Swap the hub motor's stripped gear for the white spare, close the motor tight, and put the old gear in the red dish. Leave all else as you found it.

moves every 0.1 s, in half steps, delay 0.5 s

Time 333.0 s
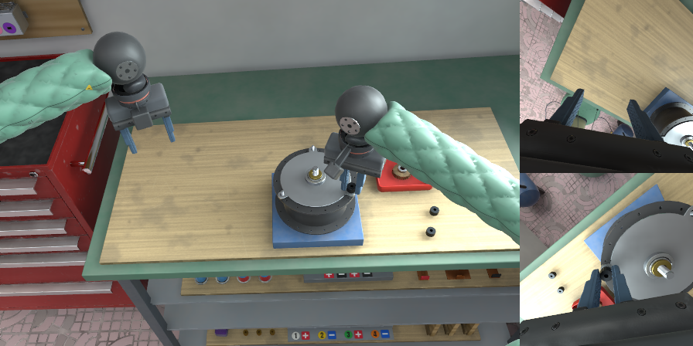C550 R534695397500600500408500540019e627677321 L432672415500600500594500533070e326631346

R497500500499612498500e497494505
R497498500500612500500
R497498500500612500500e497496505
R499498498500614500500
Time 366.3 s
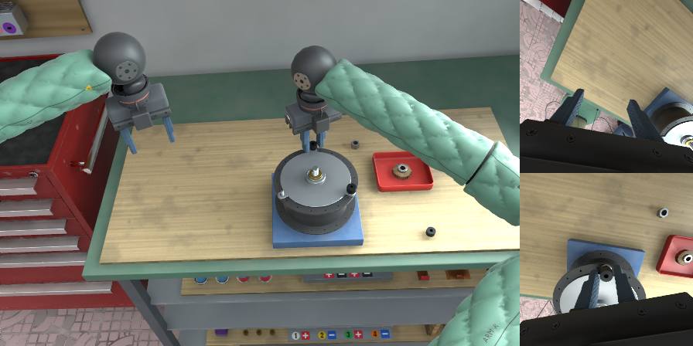C550 R516696428500600500589500546024e607664344 L432673415500600500594500533070e326631345

R497498497500394500500
R497496497500394500500e492512512
R499496498500392500500
R499496498500394500500e492512512
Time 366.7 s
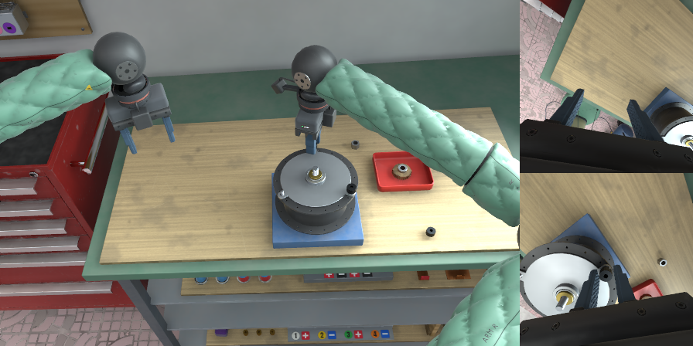C550 R516696429500600500526500597024e607666345 L432673415500600500594500533070e326631345

R499498498500390500500
R497496497500394500500e493512511
R499496496500392500500
R499496496500392500500e492514512
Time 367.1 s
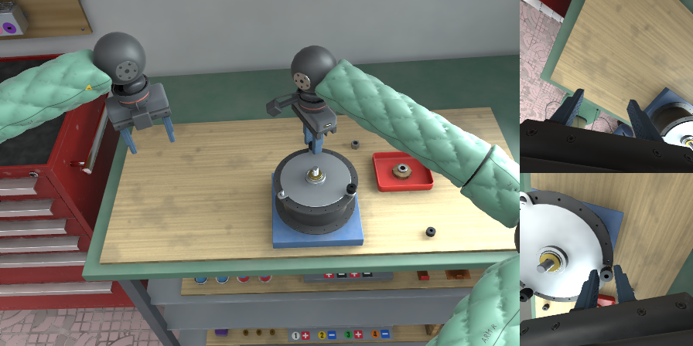C550 R516695428500600500448500585024e607668345 L432672415500600500594500533070e326631345

R497498497500406500476
R497496500500482500500e492504509
R499496498502564499500
R499496498502602499500e494494505
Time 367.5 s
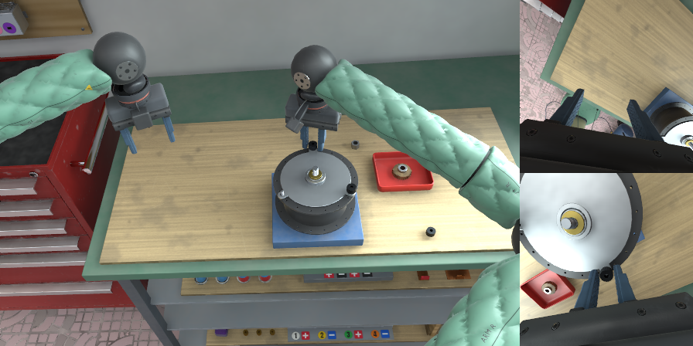C550 R516695429500600500402500520024e607670346 L432672415500600500594500533070e326631345

R499496498500612500500
R499496498500610500500e494494505
R499496498502610499500
R500496497502608499500e492492506
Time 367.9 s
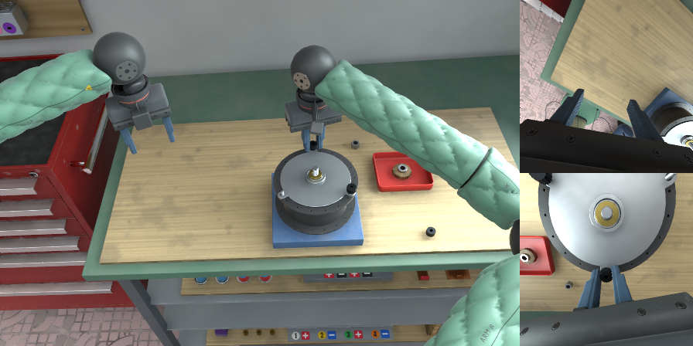C550 R516696428500600499401500484019e607672347 L432673415500600500594500533070e326631345

R500496497502610499500
R500496497500606500500e492492506
R500496497500606500500
R500496497500608500500e491492508
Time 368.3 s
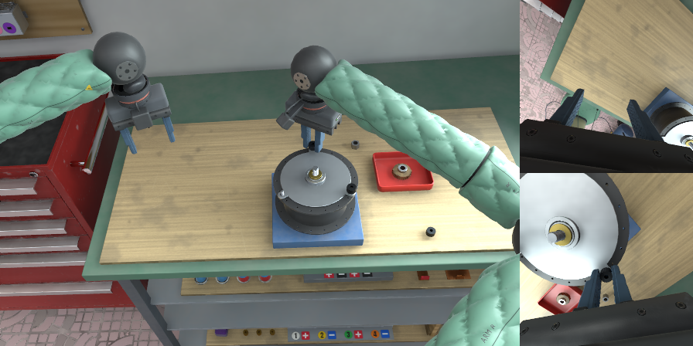C550 R516696428500600500421500561018e607670346 L432673415500600500594500533070e326631345

R500496497499606498500
R500496497499608498500e493488504
R500496497499606498500
R500496497500608500500
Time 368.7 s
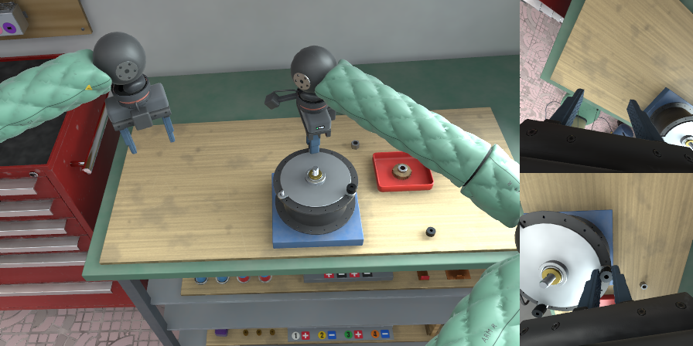C550 R516696428500600500492500600018e607668345 L432673415500600500594500533070e326631345

R500496497500608500500e492492506
R500496497499610498500
R500496497499606498500e492490506
R499496496500608500500
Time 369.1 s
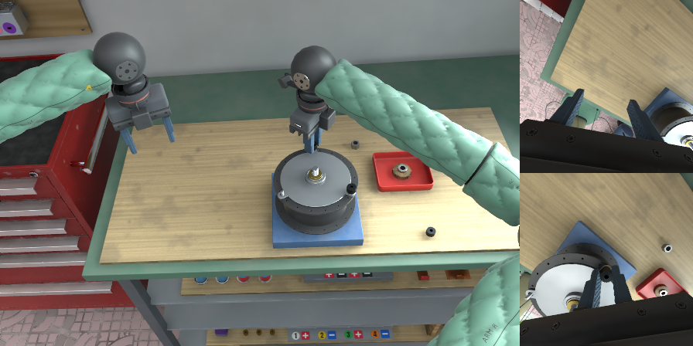C550 R516696429500600500567500574018e607665345 L432673415500600500594500533070e326631345

R499496496500608500500e493488504
R499496496500608500500
R499496496499608498500
R499496496499608498500e491490508
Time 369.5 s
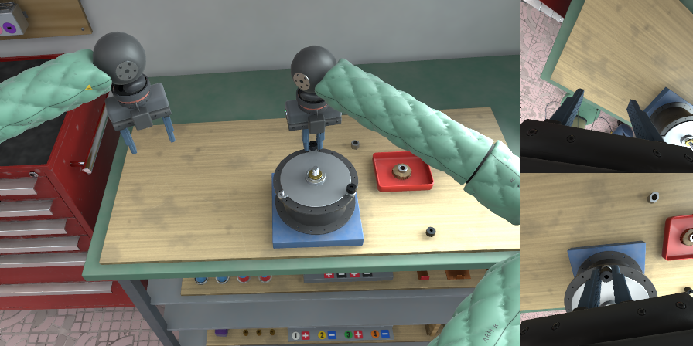C550 R516696429500600500600500502018e607663344 L432672415500600500594500533070e326631345

R499496496500608500500
R499496496500606500500e489488506
R499496496499598498500
R497496497499562498500
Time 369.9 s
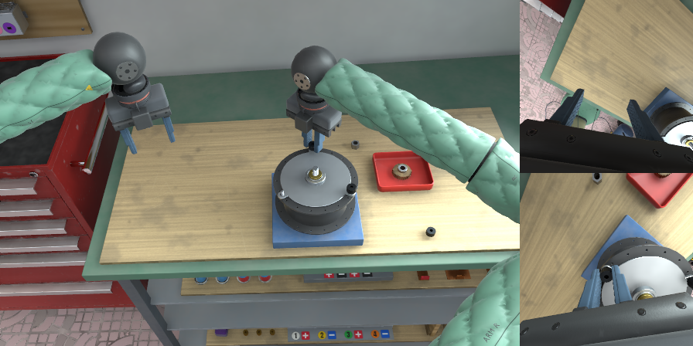C550 R516696429500600500569500428018e607660343 L432673415500600500594500533070e326631345

R499496498500524500500
R499496498500504500500
hold
R499496498500492500510
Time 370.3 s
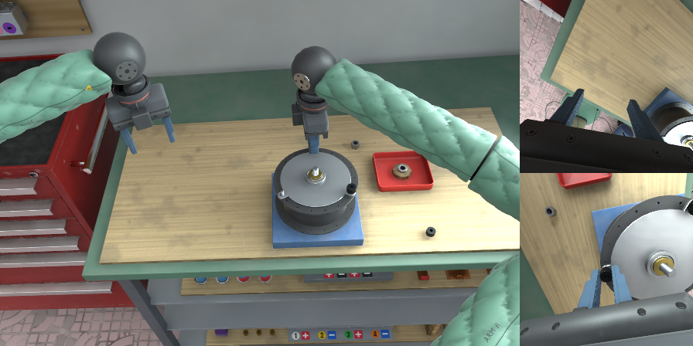C550 R516696429500600500496500400018e607658342 L432673415500600500594500533070e326631345

R499496498500454500506
R499496498500414500500e491512515
R497496497500394500500
R497496497500392500500e493514514
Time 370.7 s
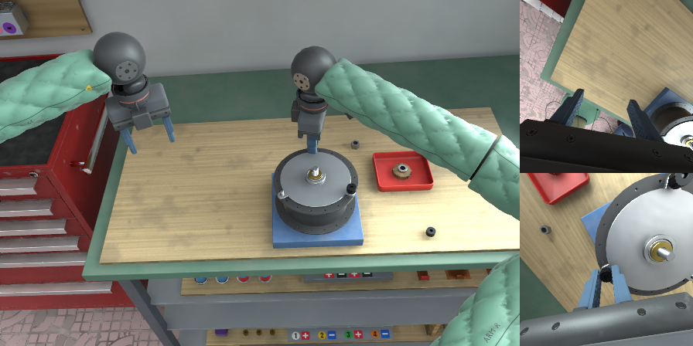C550 R516696428500600500477500403018e607657342 L432672415500600500594500533070e326631345

R497498497500392500500
R497496497500392500500e491514515
R497498497499392498500
R499496498500392500500e492510512
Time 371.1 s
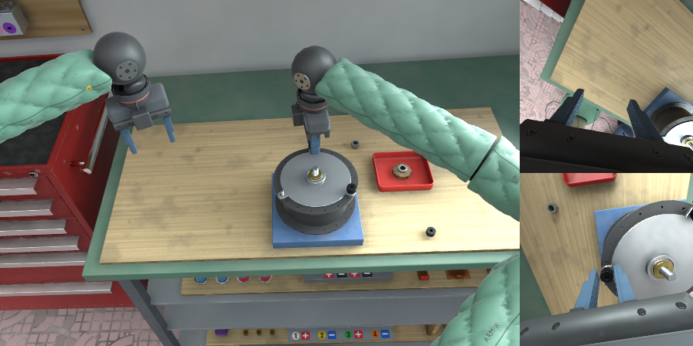C550 R516696429500600500511500401024e607658342 L432673415500600500594500533070e326631345

R499496498500390500500
R499496496500392500500
R497496497500390500500e493516514
R499496498500392500500
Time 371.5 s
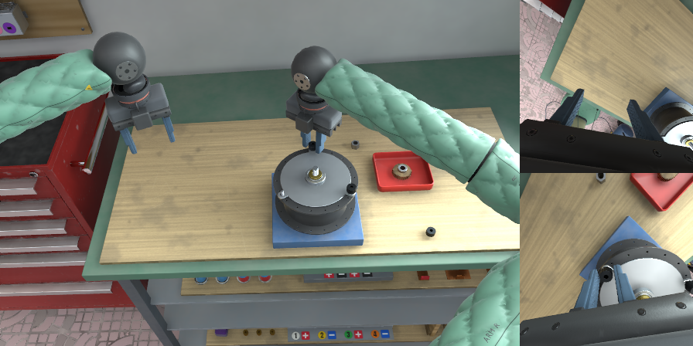C550 R516696428500600500580500440024e607661343 L432672415500600500594500533070e326631345

R497496497500394500500e492512512
R497498497500392500500
R499496498500392500500e492510512
R499496498500394500500
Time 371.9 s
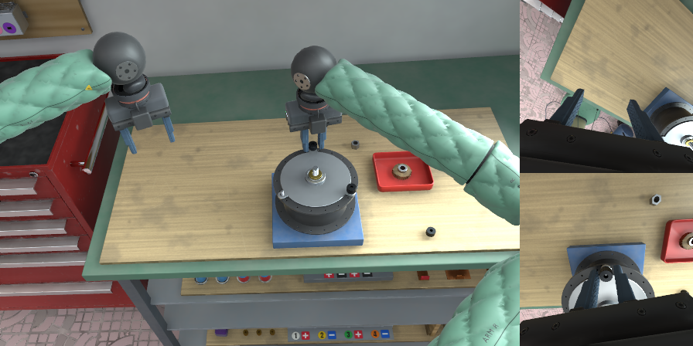C550 R516696428500600500596500528024e607664344 L432672415500600500594500533070e326631345

R497496497500394500500
R497498497500392500500e493514511
R497496497500392500500
R497494497501392502500
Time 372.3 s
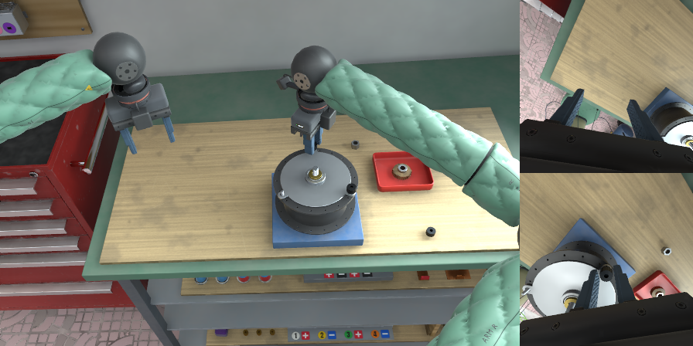C550 R516696428500600499545500589024e607666345 L432673415500600500594500533070e326631345

R497496497501392502500e493512511
R499498498500392500500
R499496498502390499500e492512512
R499498498502392499500
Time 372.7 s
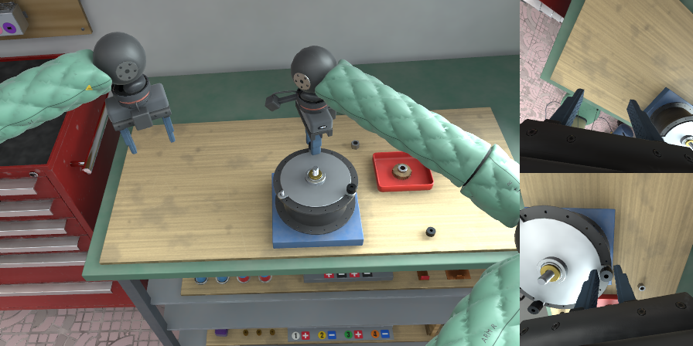C550 R516696429500600499466501594024e607668345 L432673415500600500594500533070e326631345

R497496497500394500500e492514512
R497496497500408500476
R499496498500484500500e492504509
R499496498500566500500
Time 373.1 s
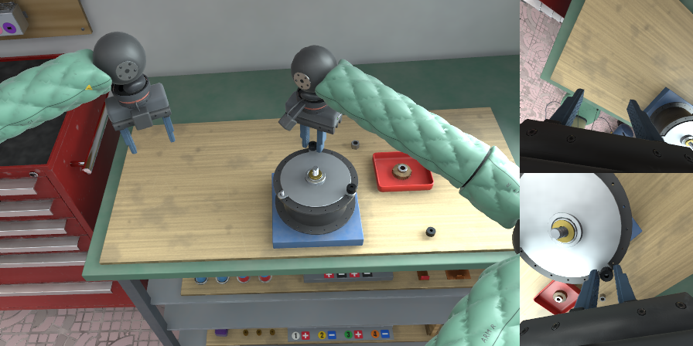C550 R516696429500600500408500539024e607670346 L432672415500600500594500533070e326631345

R500496497500600500500e494494505
R500496497500608500500
R500496497500610500500e494492505
R500496497500612500500
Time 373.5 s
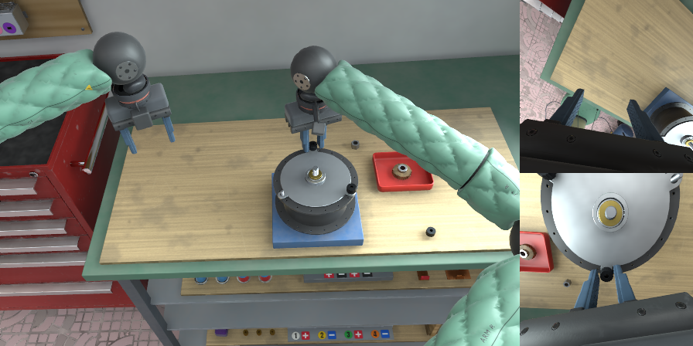C550 R516696429500600500404500473024e607672347 L432673415500600500594500533070e326631345

R500496497500606500500e492494506
R500496497500606500500
R499496498502610499500e491492508
R500496497502610499500
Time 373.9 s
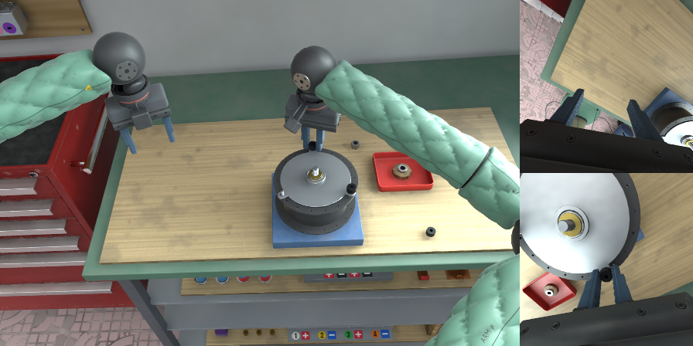C550 R516696429500600500410500544019e607671346 L432672415500600500594500533070e326631345

R500496497500608500500e491492508
R500496497500608500500
R500496497500610500500e491492508
R500496497500606500500
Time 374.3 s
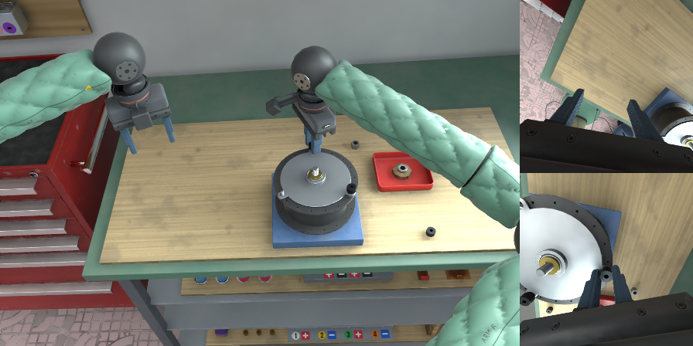C550 R516696429500600500471500596019e607669346 L432673415500600500594500533070e326631345

R500496497500608500500e493486504
R500496497499610498500
R500496497499610498500
R500496497500610500500e492492506
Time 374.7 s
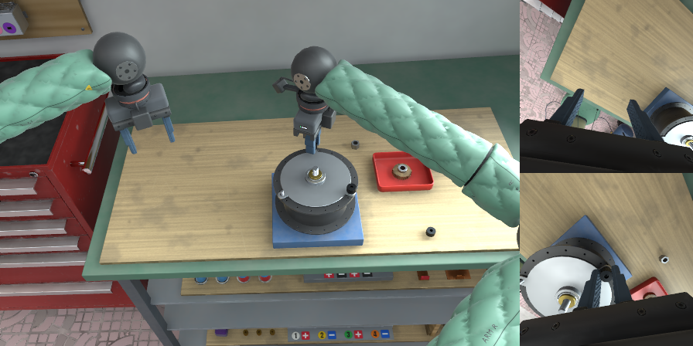C550 R516696429500600500550500587019e607667345 L432673415500600500594500533070e326631345

R500496497500608500500
R500496497500606500500e491492508
R500496497500610500500
R500496497500608500500e489486506
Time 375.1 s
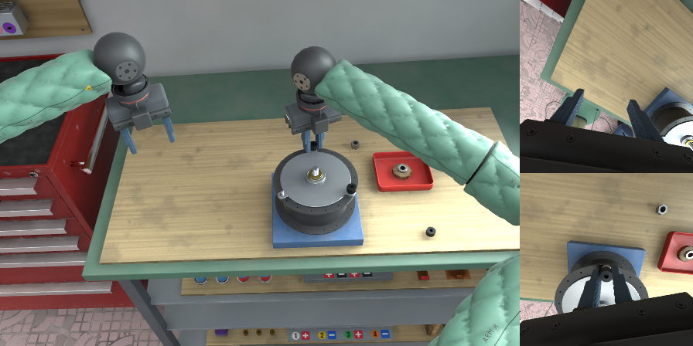C550 R516696428500600500597500522019e607664344 L432673415500600500594500533070e326631345

R500496497500608500500
R500496497500608500500
R500496497500610500500e489492509
R500496497500594500510
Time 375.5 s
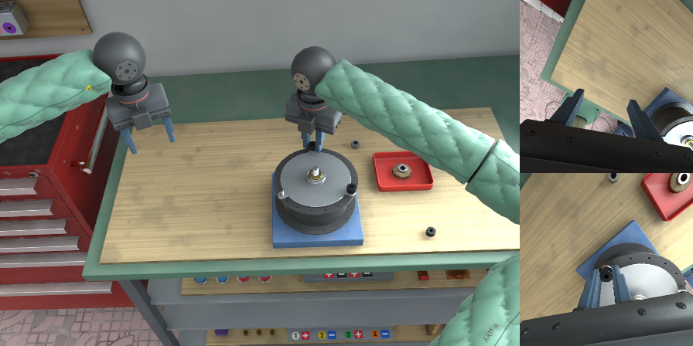C550 R516696428500600500583500444019e607661343 L432673415500600500594500533070e326631345

R500496497499518498506
R500496497499436498500e492506512
R496496498500398500500
R496496498500390500500
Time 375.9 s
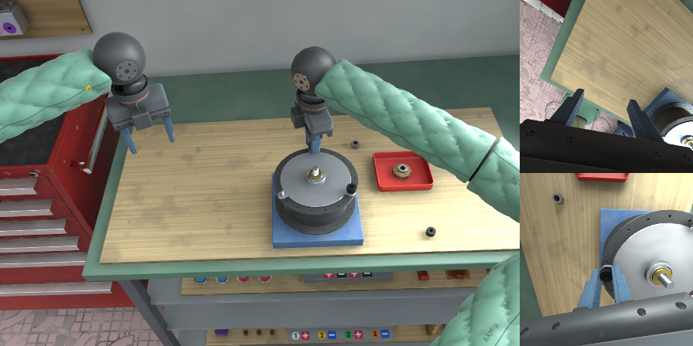C550 R516696429500600500515500401019e607659342 L432673415500600500594500533070e326631345

R497498497500392500500e491516515
R497496497500394500500
R497496497500392500500e493510511
R499496498500390500500
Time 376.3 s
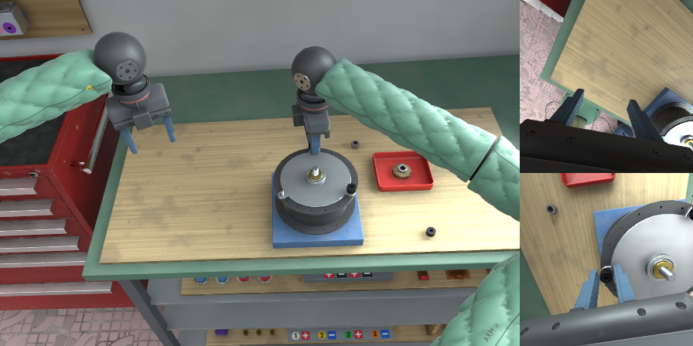C550 R516696428500600500520500402025e607658342 L432672415500600500594500533070e326631345

R499494498500392500500
R497496497500392500500e493516514
R497498497500390500500
R499496498500392500500e493512511
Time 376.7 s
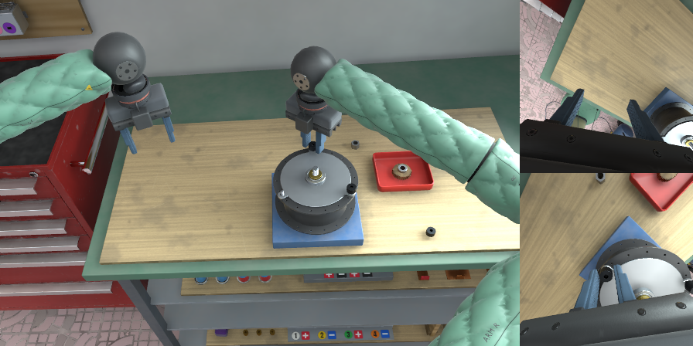C550 R516696428500600500585500448025e607661343 L432673415500600500594500533070e326631345

R500498497500394500500
R497496497500394500500
R497496497500392500500e493510511
R499496498500392500500
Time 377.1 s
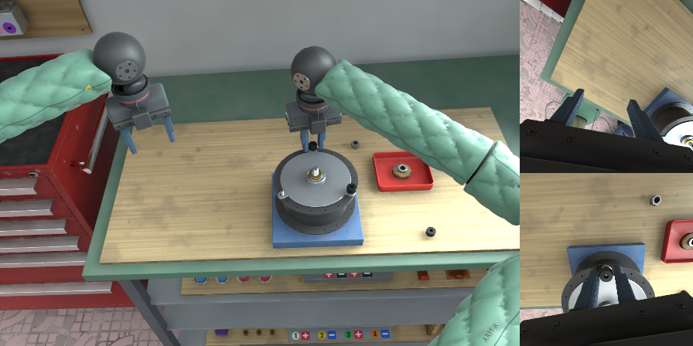C550 R516696428500600500596500528025e607663344 L432672415500600500594500533070e326631345

R497496497500394500500
R497498497500394500500e492512512
R499496498500390500500
R499494498502392499500
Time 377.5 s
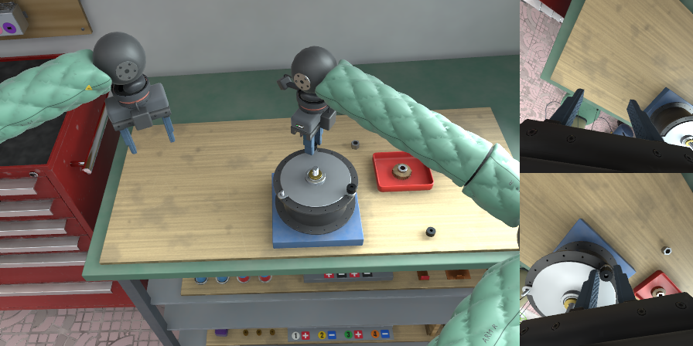C550 R516696428500600500545500589025e607666345 L432672415500600500594500533070e326631345

R497498497500392500500e493512511
R497498497500392500500
R499494498501394502500
R497496497500392500500e492514512
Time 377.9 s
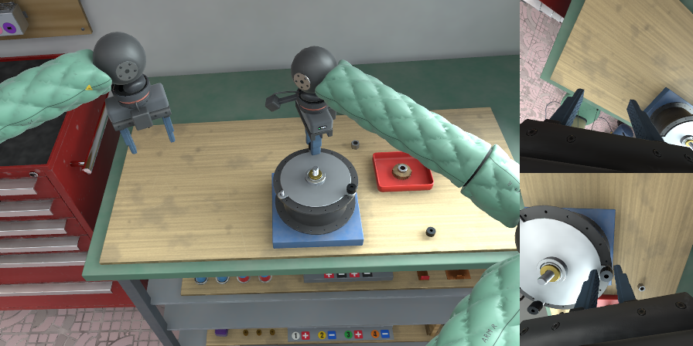C550 R516696429500600499466500594025e607668345 L432673415500600500594500533070e326631345

R497498497500390500500
R497496497500398500500e494506508
R499496498500440500500
R499494498500478500500
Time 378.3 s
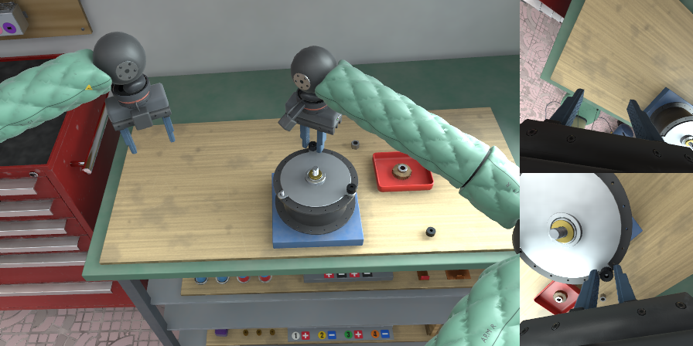C550 R516696429500600500413500549025e607670346 L432672415500600500594500533070e326631345

R497496497500496500500
hold
R497498497500508500475
R499498498500546500500
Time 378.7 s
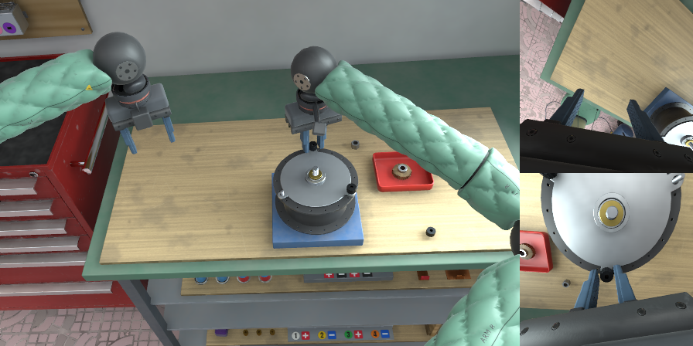C550 R516696429500600500406500466025e607672347 L432673415500600500594500533070e326631345

R499496498502588499500
R499496498502604499500e494494505
R499496498500610500500
R500496497500608500500e494494505
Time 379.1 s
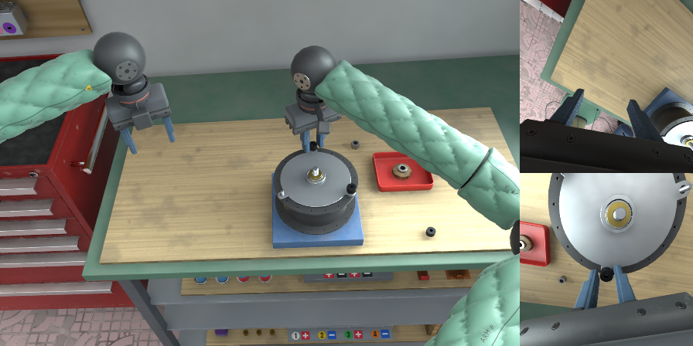C550 R516696428500600500408500462025e607672347 L432672415500600500594500533070e326631345

R500496497500608500500
R500496497500608500500e494494505
R500496497500608500500
R500496497500608500500e492492506
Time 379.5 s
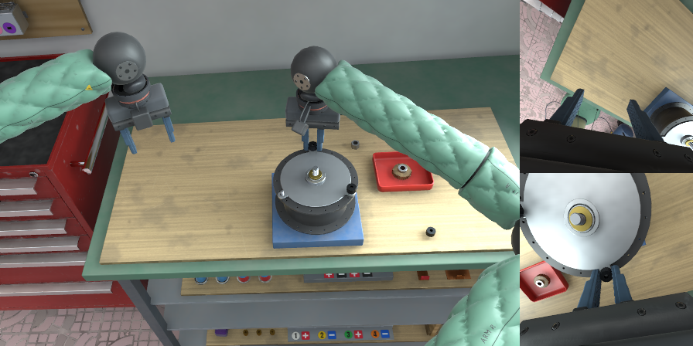C550 R516696428500600500403500525019e607671346 L432673415500600500594500533070e326631345

R500496497500606500500
R500496497500606500500e492492506
R500496497499610498500
R500496497499608498500
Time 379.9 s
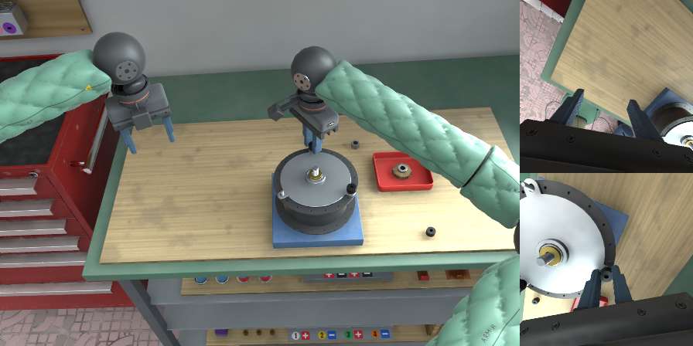C550 R516696428500600500453500588019e607669346 L432673415500600500594500533070e326631345

R500496497499610498500e491492508
R500496497499608498500
R500496497499608498500e492492506
R500496497499608498500
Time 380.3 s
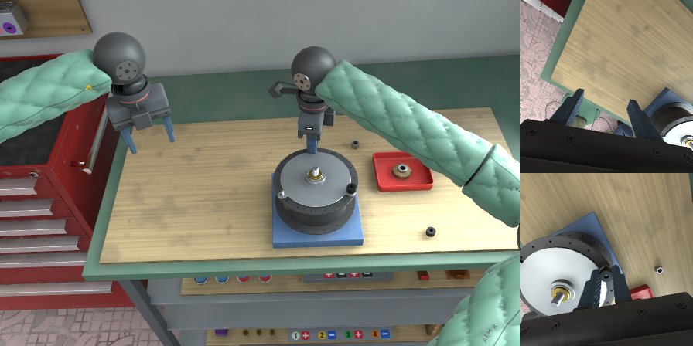C550 R516696429500600500523500597019e607667345 L432673415500600500594500533070e326631345

R500496497500610500500e491488505
R500496497500608500500
R500496497502612499500
R500496497500608497500e491490508
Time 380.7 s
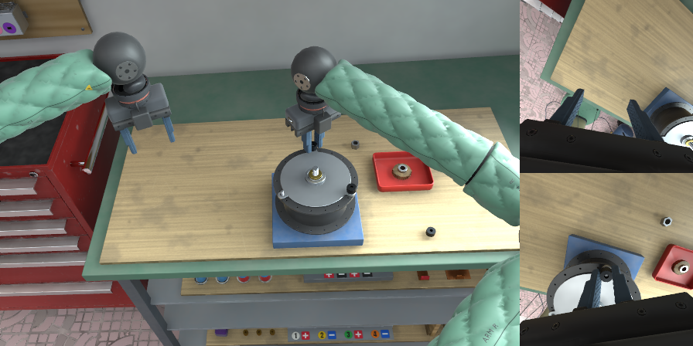C550 R516696429500600500587500549019e607665344 L432673415500600500594500533070e326631345

R500496497500608500500
R499496498500588500500e491492508
R500496497500564500500
R499496496500546500500
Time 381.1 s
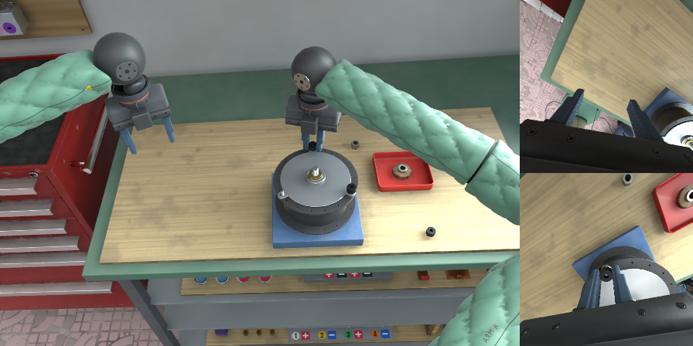C550 R516696428500600500595500470019e607662343 L432673415500600500594500533070e326631345

R499496496500532500500
R497496497499518498500
hold
hold
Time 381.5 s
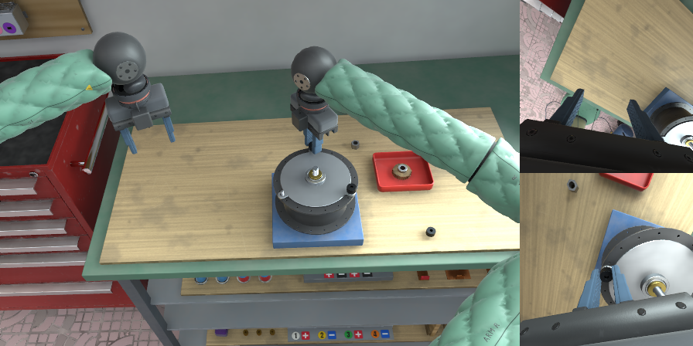C550 R516696429500600500545500411019e607660343 L432673415500600500594500533070e326631345

hold
R500496497500522500500e492494506
R500496497500542500500
R497496497500546500500
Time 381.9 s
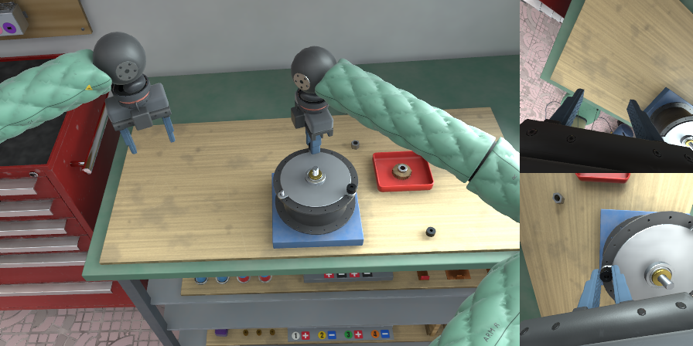C550 R516696429500600500526500404019e607659343 L432673415500600500594500533070e326631345

R497496497500538500500
R497496497500530500500
R497496497500522500500
R497496497502514499500
hold
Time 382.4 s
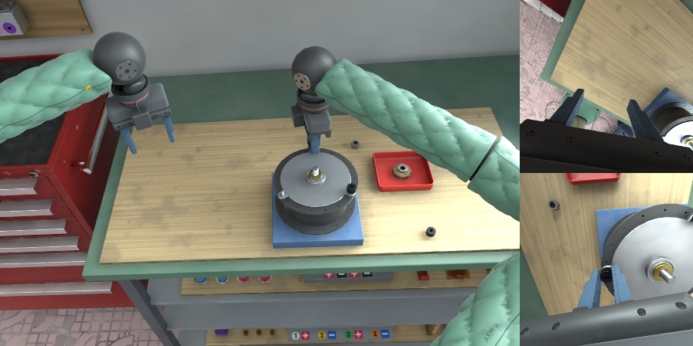C550 R516696429500600500511500401019e607658342 L432672415500600500594500533070e326631345

hold
R499496498500500500512
hold
hold
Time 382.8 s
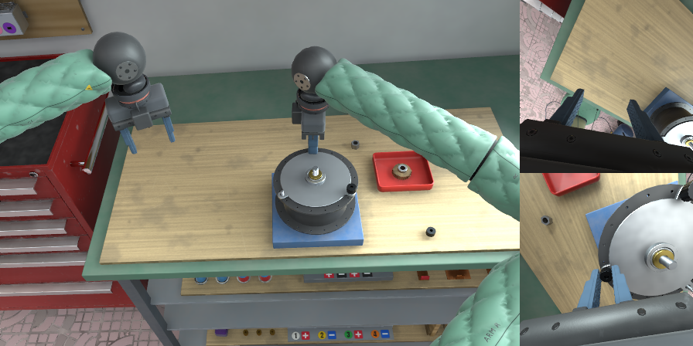C550 R516696428500600500489500401019e607658342 L432673415500600500594500533070e326631345

hold
hold
R497492497
R497486497500498500500
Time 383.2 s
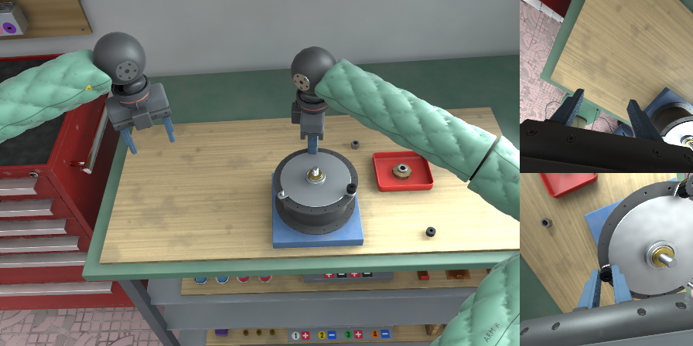C550 R516696429500600500487500401025e607658342 L432672415500600500594500533070e326631345

R497478497500484500500
R501474494500468500503e491494508
R513468487500454500500e500494497
R529464479500444500500
R550468464500440500500
